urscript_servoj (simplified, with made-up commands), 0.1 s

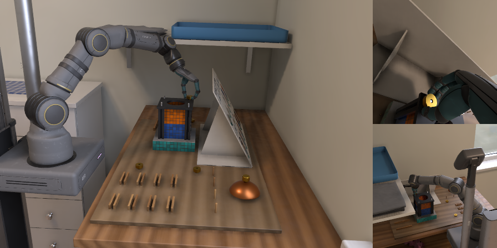R joints -50 34 -2 68 -36 70 82, 479 336 996, 0 0 -100, 92 -39 0, 21, tips 12 21 105, 21 55 106, 5 55 105. Torso joints 495. Base. Camera 551 -955 1344, -6 94 -34, 100 7 3
servoj([-0.8745, 0.5876, -0.0314, 1.1912, -0.6356, 1.2132, 1.4368])
rq_move(187)
set_thumb([0.012, 0.021, 0.105])
set_index([0.021, 0.055, 0.106])
set_middle([0.005, 0.055, 0.105])
set_torso([0.495])
set_base([0.000, 0.000, 0.0000])

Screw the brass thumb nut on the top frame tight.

servoj([-0.7526, 0.4369, 0.0555, 1.4204, -0.6066, 0.8890, 1.0703])
rq_move(173)
set_thumb([0.012, 0.018, 0.104])
set_index([0.021, 0.060, 0.106])
set_middle([0.005, 0.059, 0.105])
set_base([0.000, 0.000, 0.0001])
